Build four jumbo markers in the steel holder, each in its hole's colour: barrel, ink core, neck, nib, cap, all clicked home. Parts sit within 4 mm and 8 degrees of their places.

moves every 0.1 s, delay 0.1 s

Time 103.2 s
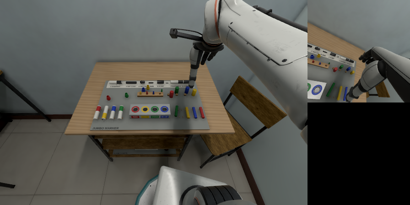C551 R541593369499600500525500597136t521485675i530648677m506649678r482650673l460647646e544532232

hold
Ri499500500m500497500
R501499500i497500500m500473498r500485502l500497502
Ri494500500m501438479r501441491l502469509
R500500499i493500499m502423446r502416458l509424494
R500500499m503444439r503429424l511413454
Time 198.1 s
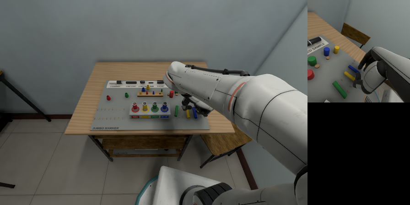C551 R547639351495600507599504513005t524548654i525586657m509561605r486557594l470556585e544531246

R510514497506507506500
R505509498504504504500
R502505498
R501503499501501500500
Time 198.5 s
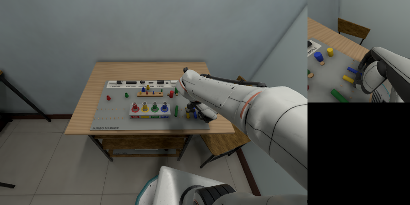C551 R552646351483597520599517501005t524548654i525586657m509561605r486557594l470556585e544531242

hold
hold
hold
hold
R501503501
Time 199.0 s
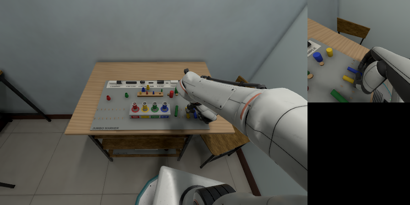C551 R552647351484596521599517501005t524548654i525586657m509561605r486557594l470556585e544531243

R501506502501500500500
R501509501
R501509500
R501508500
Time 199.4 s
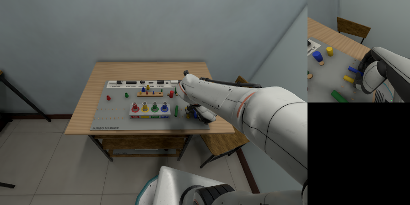C551 R553650352484596521599517501005t524548654i525586657m509561605r486557594l470556585e544531244

R500506500
R500504500
hold
hold
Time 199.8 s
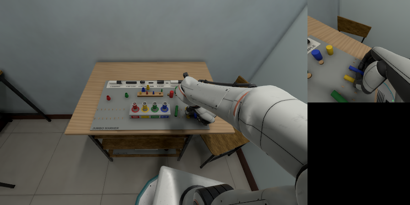C551 R553652352484596521599517501004t524548654i525586657m509561605r486557594l470556585e544531246

hold
Rt500500501
hold
hold
Rt500501500i500498499
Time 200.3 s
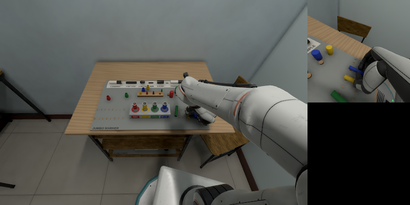C551 R553652352484596521599517501004t524548655i525586657m509561605r486557594l470556585e544531246

Rt500505500i501495500
Ri501495500
Ri501495500
Rt500499500i500499499
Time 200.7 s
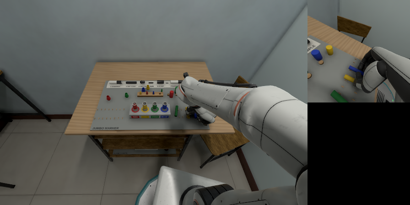C551 R553652352484596521599517501000t525552655i526582657m509562605r486557594l470556585e544531246

Rt500501499i500497498m499500498r500500498l500500498
Rt500502498m500500496r500500496l501500496
Rt500504498i500496498m500500495r500500496
Rm500500495r500500496l501501496
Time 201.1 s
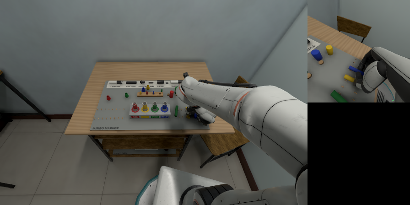C551 R553652352484596521599517501000t525551654i526581656m509562603r486557592l470556583e544531246

Rm500500496r500501496l500501497
Rm500500496l500501497
Rm500501497r500501497
R500497500
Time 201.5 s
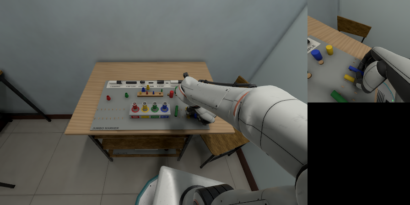C551 R553652352484596521599517501000t524552654i526581656m509562597r486557587l470557578e544531246

R500493499
R499487500498498498500
R497482501496496496500
R494481502494493493500
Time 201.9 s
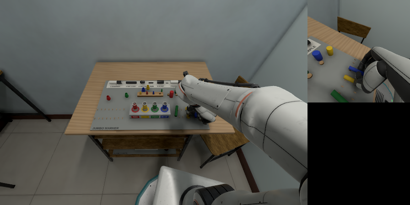C551 R552649352485597520599515502000t524552654i526581656m509563596r486558586l469557578e544531245

R491483503492490490500
R490485503490489489500
R489487503490489489500
R489487503490489489500
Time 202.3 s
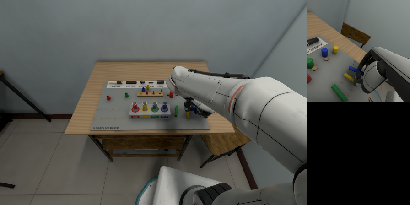C551 R549642352496600507599503514000t524552654i526581656m509563595r486558586l469557578e544531248

R489487502490489489500
R488487502490489489500
R487487502490489489500
R488488502490490489500
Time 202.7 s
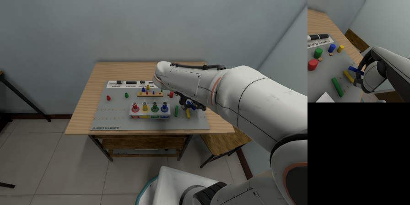C551 R545636352513599493595489531000t524552654i526581656m509563595r486558586l469557578e541531254

R488488503490490490500
R487489503490489490500
R487489501490489489500
R487489501490489489500
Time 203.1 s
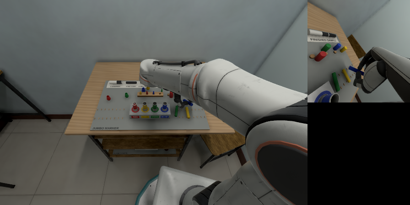C551 R540630353531593482586480548000t524552654i526581656m509563595r486558586l469557578e538531260

R487489501490489489500
R487490501490489489500
R487490501490489489500
R487490501490490489500
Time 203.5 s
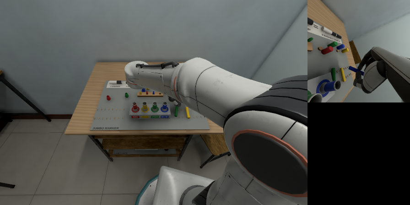C551 R536626353548585476574475562000t524552654i526581656m509563595r486558586l469557578e533533264

R487490501490490490500
R486491500490489490500
R487491500490489489500
R486491500491489489500
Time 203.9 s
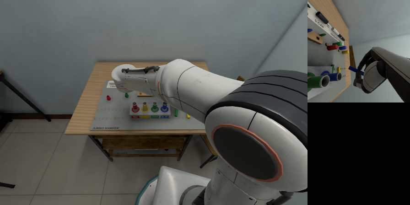C551 R530620353567570474556476579000t524552654i526581656m509563595r486558586l469557578e529534267

R486492500491490489500
R486492499490490489500
R486493499490489489500
R486493499490489490500
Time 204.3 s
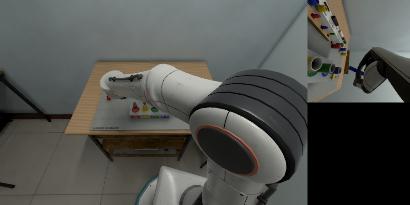C551 R524615353582553477538480590000t524552654i526581656m509563595r486558586l469557578e524535269

R485494499490490490500
R485496499490490489500
R485499498491489489500
R488504498492490491500
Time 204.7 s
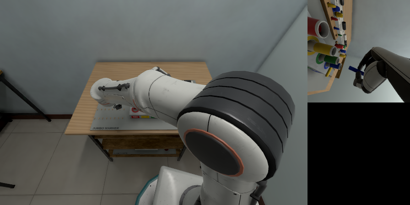C551 R518612354592536485520489597000t524552654i526581656m509563595r486558586l469557578e521536270

R492508498493493493500
R496508499495495495500
R499505500497497497500
R501502500
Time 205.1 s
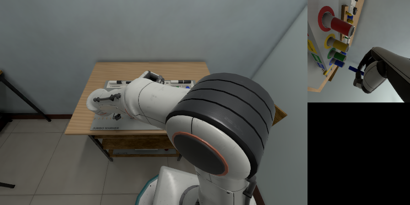C551 R516614357597523493508498600000t524552654i526581656m509563595r486558586l469557578e519537274

R501501499
R501500499
hold
hold
R500504498501499500500
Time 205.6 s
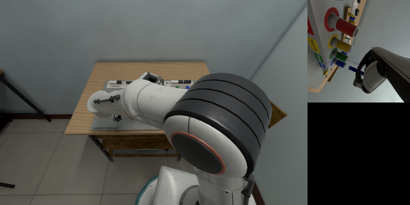C551 R516614357597522493507499600000t524552654i526581656m509563595r486558586l469557578e519537274

R498509496502499500500
R498509496
R499507498
R501505500
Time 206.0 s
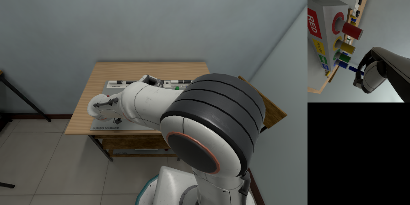C551 R515617356597522495506497600000t524552654i526581656m509563595r486558586l469557578e517537274

R501505500
hold
hold
hold
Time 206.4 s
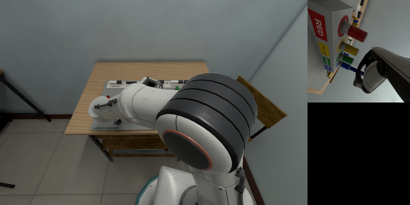C551 R515620356597522494506497600000t524552654i526581656m509563595r486558586l469557578e516538275

R501503500501501500500
R502508500
R501513500t502503499r500501499l501500499
R501514500
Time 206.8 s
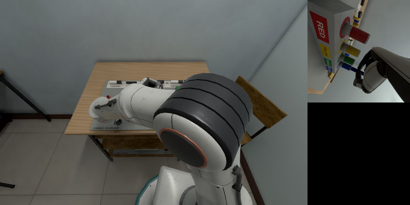C551 R515621357597522494507496600000t524552654i526581656m509563595r486558586l469557578e515539276

R501512500
R501508499
R501504499
Rt500505498m500500498r499501498l500501499
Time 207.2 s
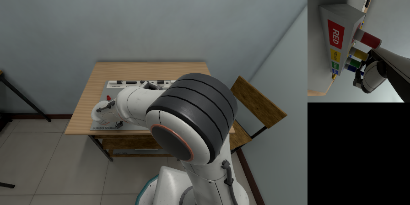C551 R516626357597521494507496600000t525552654i526581656m509563595r486558585l470557577e513540278

Rt501504498m500500496r499501497l500501498
Rt500502499i500498500m500500497
Rm500500499r500501500
Rt500501500i500499500m500500502r500500501l500500501
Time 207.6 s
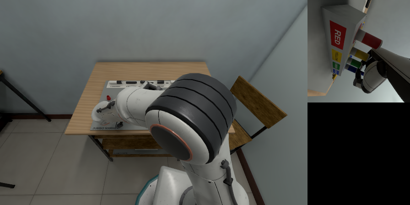C551 R516627357597522494507496600000t525552654i526581656m509563592r486559582l469558575e513540278

R500499499500499500500t500499500i500500499
Ri500501499
Rt500498500i500502499
R501499500t500497500i499503500m500500501r500500501
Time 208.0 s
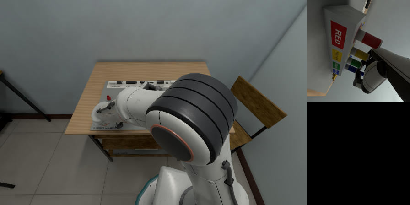C551 R515627357597522495506496600000t525551654i526582657m509563594r486559583l469558576e513540278

Ri500503500m500498504r500499503l501498504
Rm500498506l501498505
Ri500501500m500498506r500500503l500500504
R502496499499499501500m500499505r500500503l500500502
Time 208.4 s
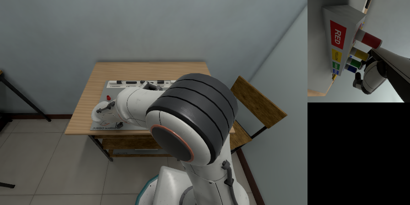C551 R515627357597522495506496600003t525548654i526585656m509561598r486558586l469556579e513540278

R502492499496498502500m500500503r500500503l501500502
R504489499493496504500m500501503r500500503l501500502
R507488499491494506500r500500503l501500502
R511490499489492508500m499501502r500500503l500499502
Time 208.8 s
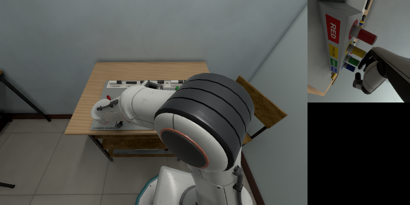C551 R516624357597524497503503600004t525548654i525585656m509560603r486558590l469557582e517538275

R513493499487492510500m499501502
R515495499486492511500r500499502
R515497499486491511500l501500501
R515499499486491511500
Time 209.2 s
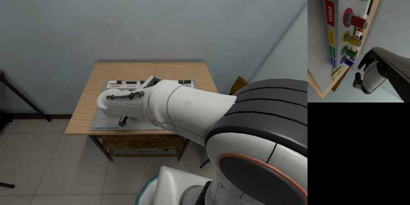C551 R519623353593536503489521597005t525548654i525586656m509561605r486558593l469556584e530533261

R515500500487492511500
R515501500487492512500
R515502500487492513500
R515503500488492513500
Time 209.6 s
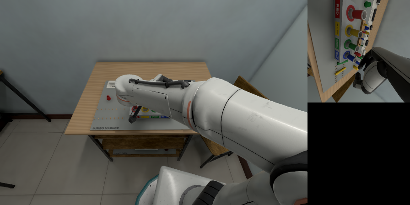C551 R524624354586551505472538588005t525548654i525586656m509561605r486557594l470556585e541531251

R515504500488492513500
R515504500488492514500
R514504500489492514500
R513505500489491514500
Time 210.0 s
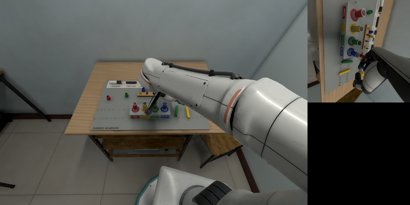C551 R530626354574568504453547575005t525548654i525586656m509561605r486557594l470556585e546531243

R513506500490491514500
R514506500490492514500
R513507500490491514500
R512508501490491514500
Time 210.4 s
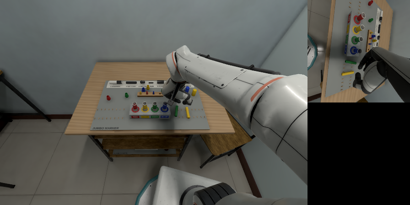C551 R534630354558581501434546560005t525548654i525586656m509561605r486557594l470556585e545531241

R512509500490491514500
R512509500491490515500
R511509500491489515500
R510510501492489514500
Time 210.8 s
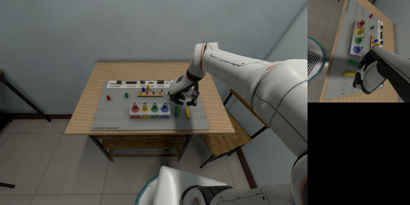C551 R538634355539592497417537543005t525548654i525586656m509561605r486557594l470556585e543531249

R509511501492490514500
R509511501492489514500
R509511501492488513500
R508513501492488513500
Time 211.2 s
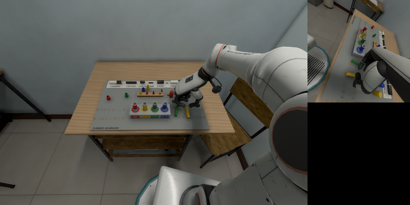C551 R541638355520598491405521524005t525548654i525586656m509561605r486557594l470556585e546532263

R506513501492489513500
R504511500493490511500
R502509500495492508500
R502506500497495505500
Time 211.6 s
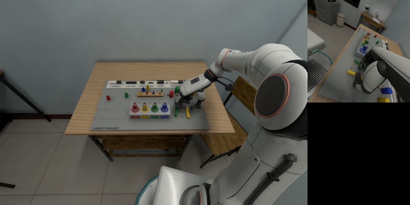C551 R546642357503599483400504506005t525548654i525586656m509561605r486557594l470556585e555535280

R501504500498497503500
hold
R500501499
R500499499500500500500
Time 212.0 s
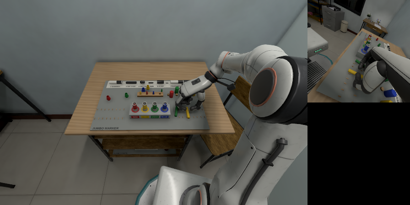C551 R543646356499598480400499500005t525548654i525586656m509561605r486557594l470556585e553539284

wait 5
R500499498
hold
hold
hold
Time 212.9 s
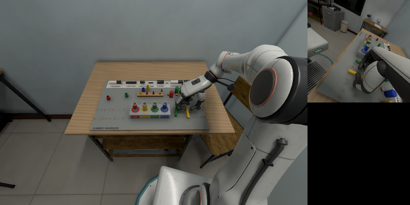C551 R543646355499598480400499500005t525548654i525586656m509561605r486557594l470556585e553538284

R500503501
R501506502500499499500
R501509502
R501510500
R500509499
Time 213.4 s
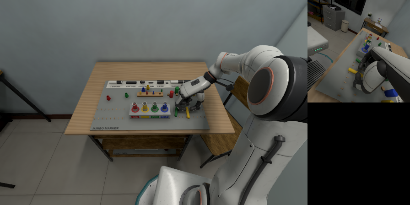C551 R543649356500598480400500499005t525548654i525586656m509561605r486557594l470556585e553539286

R500506499500500500500
R500504499
hold
hold
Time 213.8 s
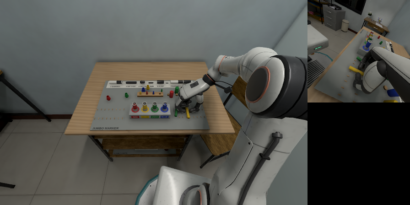C551 R543652356500598479400500499005t525548654i525586656m509561605r486557594l470556585e554540287

hold
hold
Rt500505500i500495500
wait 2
Rt500498500i500499500
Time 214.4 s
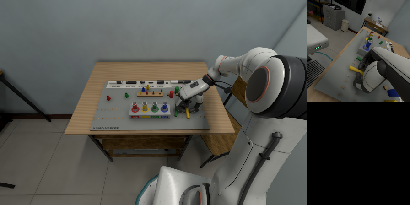C551 R543652356500598479400500499000t525551654i525583657m509561605r486557594l470556585e554540287

Rt500500499i500498499m500500499r500500499l500500499
Rt500503498i501496497m500500496r500500496l500500496
Rt500505498i501494497m500500495l501500496
Rm500500495r500500496l501501496
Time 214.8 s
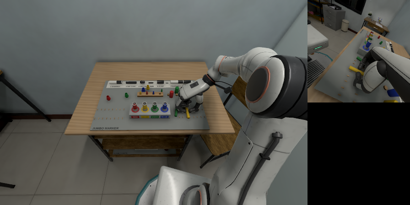C551 R543652356500598479400500499000t525551654i526582656m509561604r486557592l470556583e554540287

Rt501505498m500500495r500500496l501501496
Rm500500496r500500496
Ri501495498m500500496r500501496l500501497
Rm500500496r500501496l500501497
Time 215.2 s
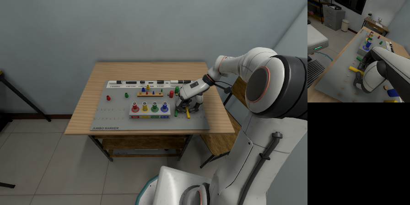C551 R543652356500598479400500499000t525552654i526581656m509562597r486557587l470557578e554540287

Rm500500496r500501496l500501497
R501497499m500500496r500501496l500501497
R501492499
R500485499502502498500m500501497r499502498l500501498
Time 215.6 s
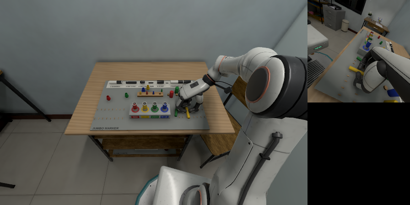C551 R543652356500598479400500499000t525552654i526581656m509562592r486558582l469558574e554540287

R499480499504505495500
R496476498505508492500m500502498r499502499
R494477497506509489500
R493478497508510487500
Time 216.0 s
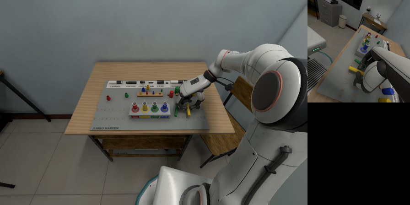C551 R546643358505598484400506506000t525552654i526581656m509563589r486560580l469559573e554535280

R491478497509511487500
R488478497509510487500
R486480498509509487500
R485482498510509487500
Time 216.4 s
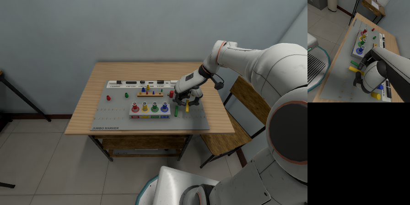C551 R540635356523597493406524524000t525552654i526581656m509564589r486560580l469559573e545531260

R484483498510509487500
R483484498510509488500
R481485498510509488500
R481486498511508488500
